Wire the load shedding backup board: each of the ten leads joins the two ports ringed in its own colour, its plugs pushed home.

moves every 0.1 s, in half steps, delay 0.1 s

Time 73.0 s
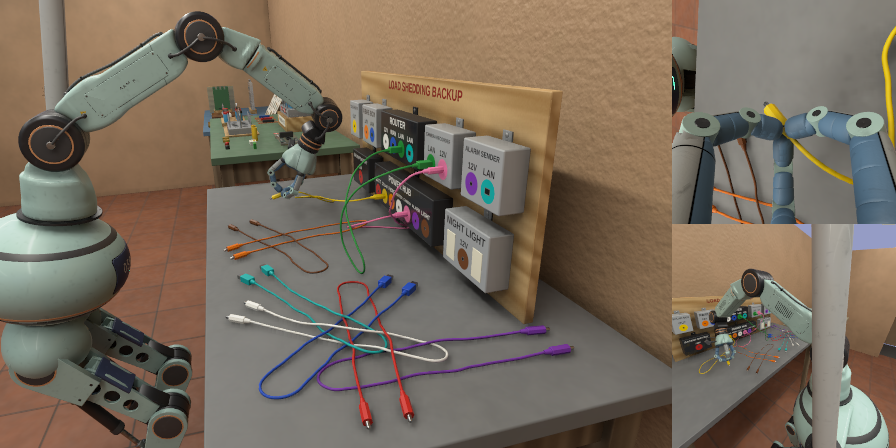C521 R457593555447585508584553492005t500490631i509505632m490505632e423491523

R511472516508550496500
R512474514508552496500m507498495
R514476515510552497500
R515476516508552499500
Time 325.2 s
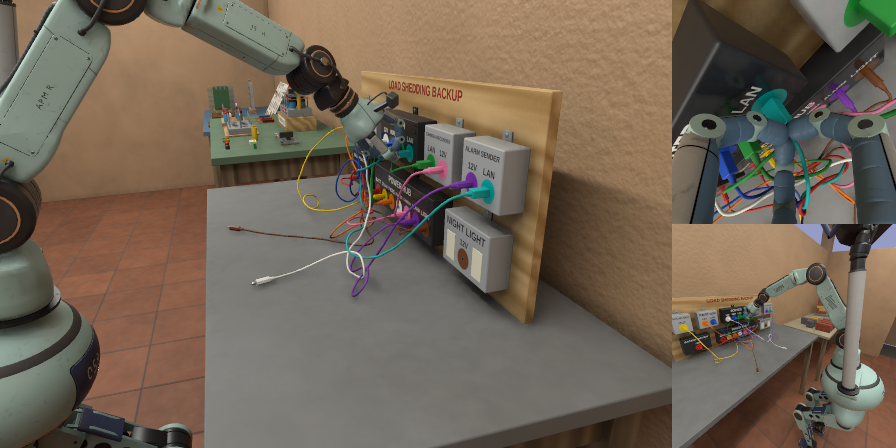C521 R530556492567571522438570464002t500495629i509507632m491506633e417477440

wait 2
R506502502
R500502500t500497501i495495496m506496495
R497502500t500489503i504501499m497502498
R496500499t500485504i509505501m491506500
R491494498t500486503i510506501m490507501
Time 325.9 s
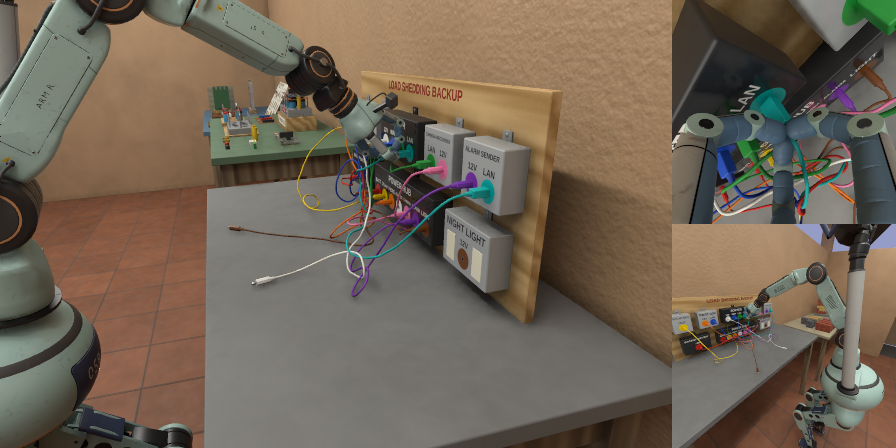C521 R530556492567570522439570464004t500491630i509505632m491504632e416477440

R488490496
R485482496t500497500i503502500
R482470497i501500500m499500500
R481458496502500497500t500501500
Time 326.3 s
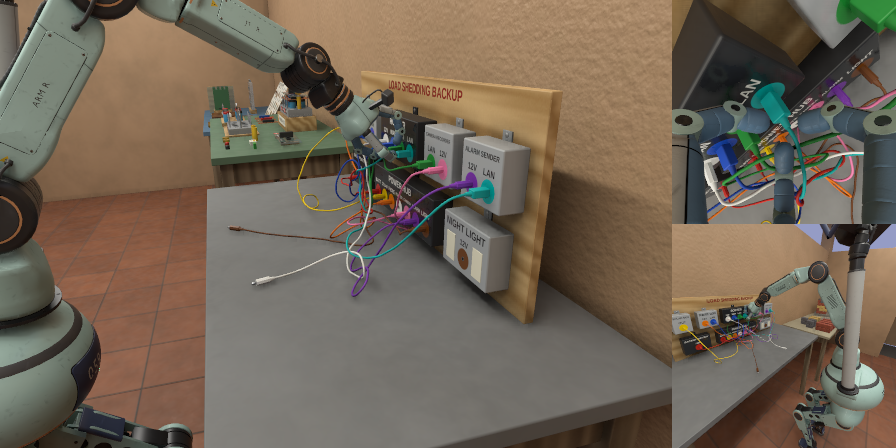C521 R527553491568570523439570464027t500478633i519511632m481511633e414475439

R479452492504504495500
R472466487506516505500
R463488483510528513500
R461510479510540517500
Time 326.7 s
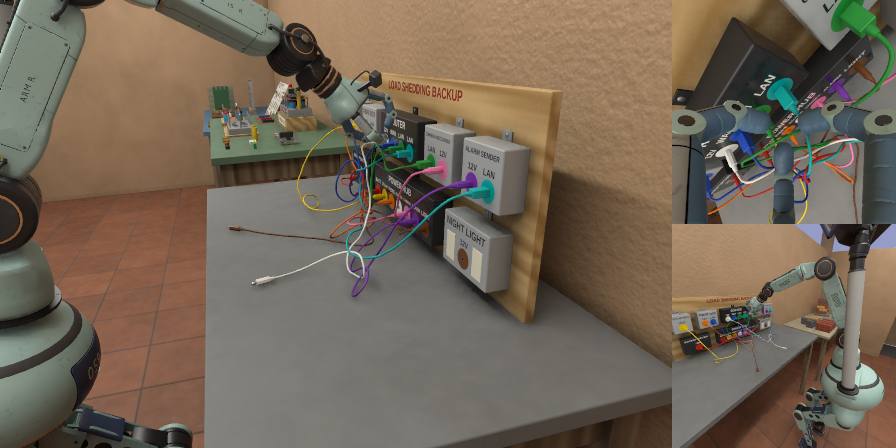C521 R521544488569570520435571472027t500479633i519511632m481511632e406470435

R461522476508548519500
R465528474510554517500
R469528472509556512500
R470528470507556510500
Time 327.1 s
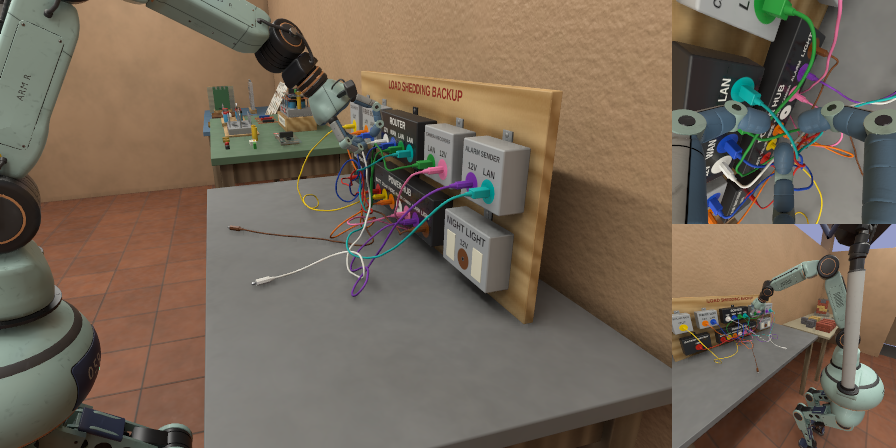C521 R514548483564577504423564500027t500479633i519511632m481511632e405469436

R470526473507556508500
R468526476506556505500
R464530478506558505500
R461530479504558505500
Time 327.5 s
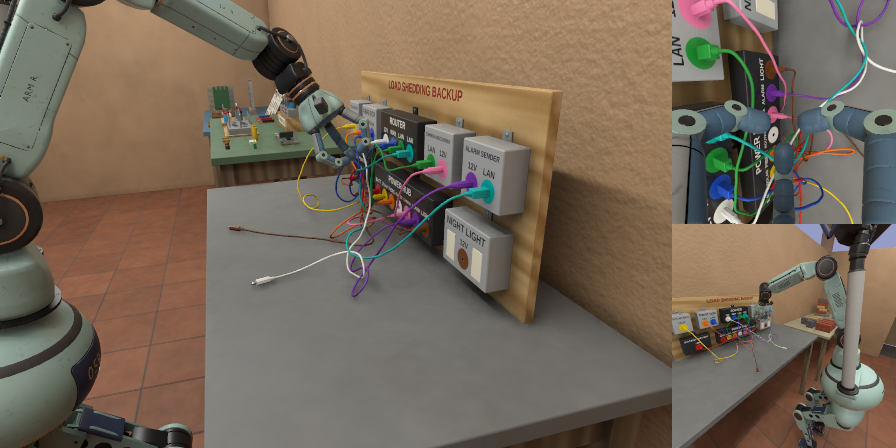C521 R506554477557580482428559535027t500479633i519511632m481511632e406471439

R460532480504558505500
R457534478502558504500
R452534477502556504500
R450534477502556501500
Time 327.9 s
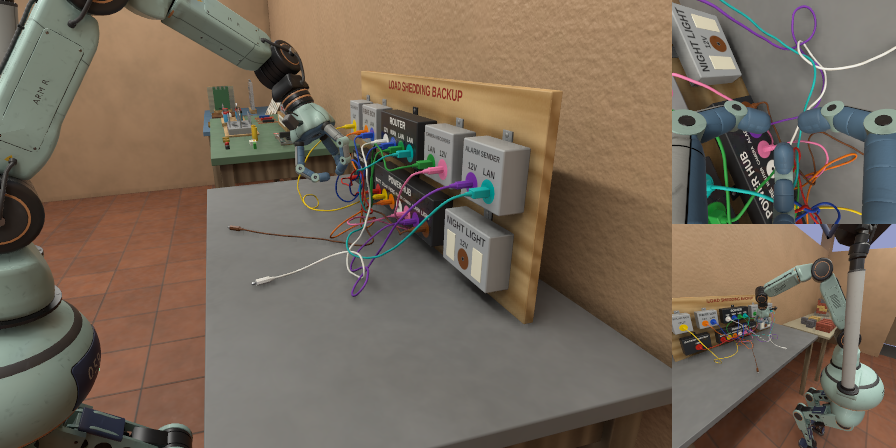C521 R497561471542582463448556565027t500479633i519511632m481511632e409473444

R451532476500558500500
R451532476499558502500
R452532474499558502500
R455532474497556500500
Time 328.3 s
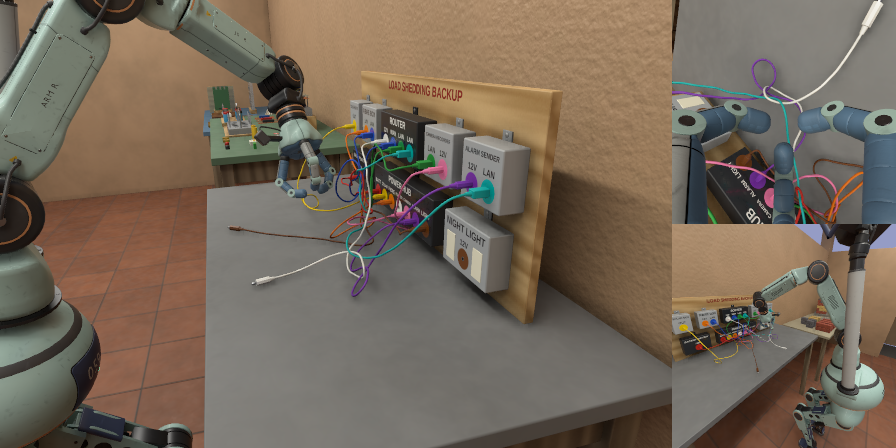C521 R485569466523583449481556581027t500479633i519511632m481511632e412476447

R458530473497558500500
R464530478497556500500
R472530481499556502500
R478532483498558503500
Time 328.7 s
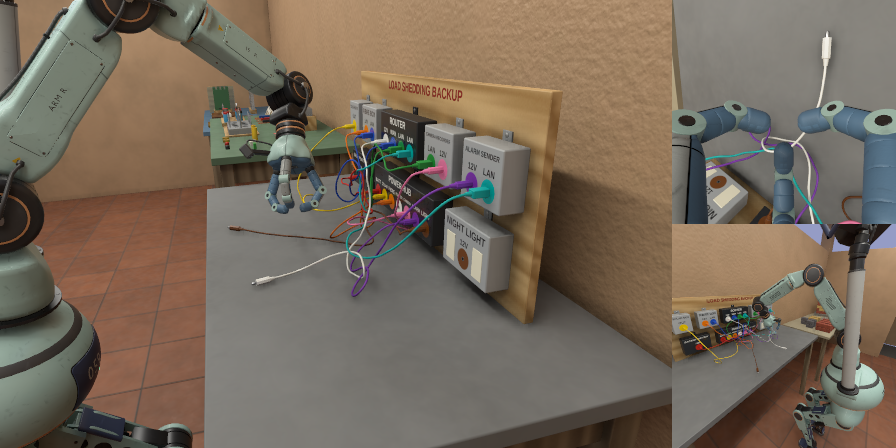C521 R475575460499582442516557581027t500479633i519511632m481511632e416480449

R485532486499558504500
R492536491501558506500
R498538493501556506500
R502538494501552506500
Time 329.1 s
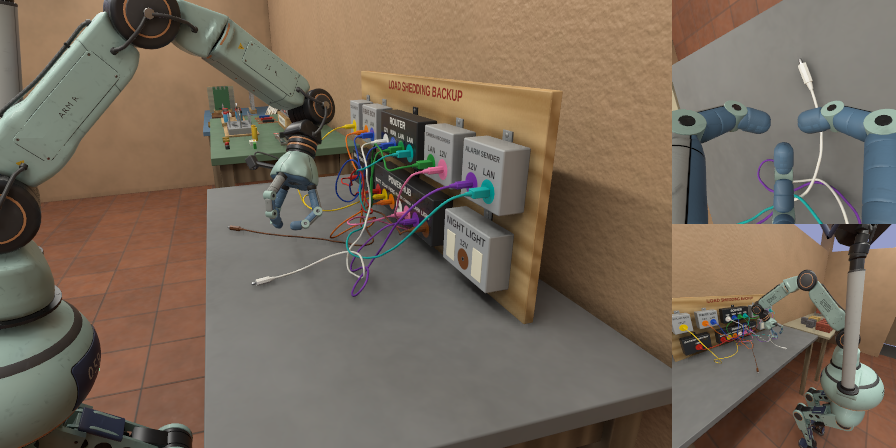C521 R471582457472581448547558566027t500479633i519511632m481511632e425487449

R504538495502548507500
R500538493501542508500
R497540490500532510500
R488538489499520512500
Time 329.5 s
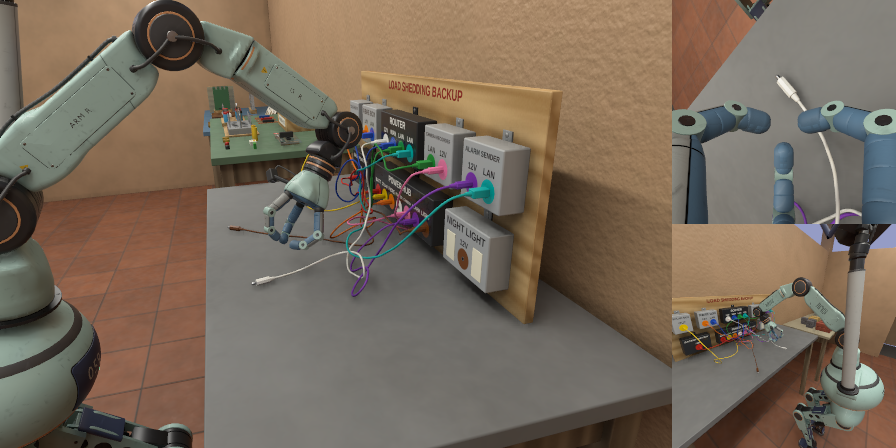C521 R470591456451579463565561545027t500479633i519511632m481511632e434495447

R482534487496510512500
R486520492
hold
R500500500
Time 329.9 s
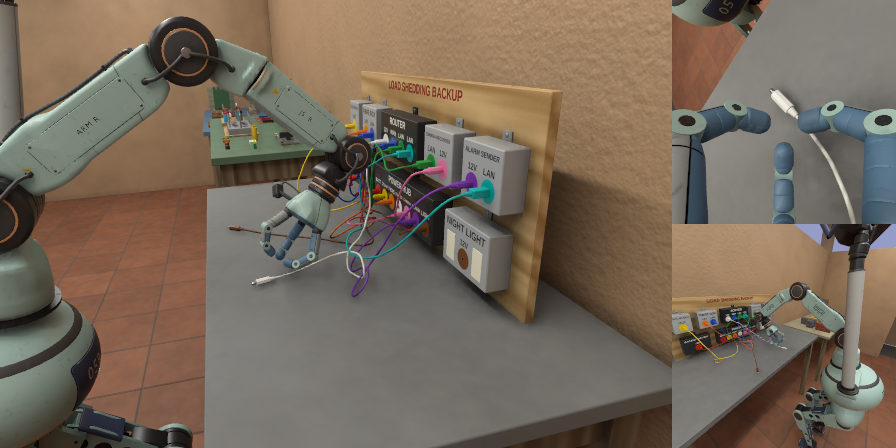C521 R467598454442574466564567537027t500479633i519511632m481511632e438500447

hold
R498502499
R490510493
R482518487500502500500
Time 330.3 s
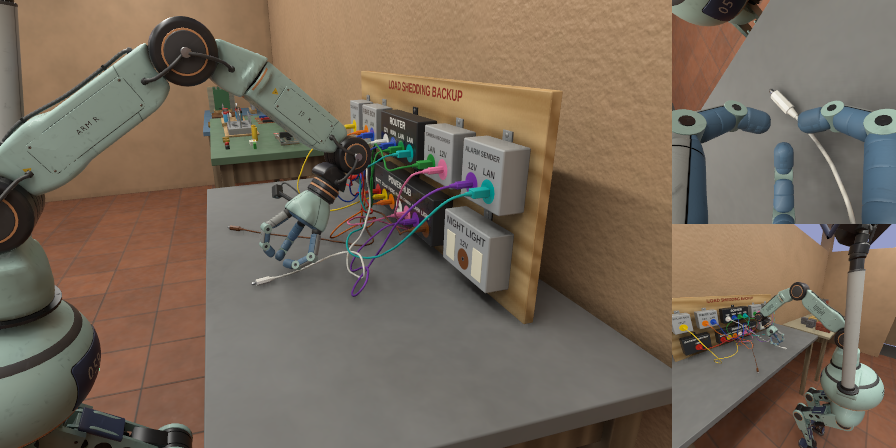C521 R467598454442574466564567537027t500479633i519511632m481511632e438500447

R480526487
R483528490
R488524493
R494516495
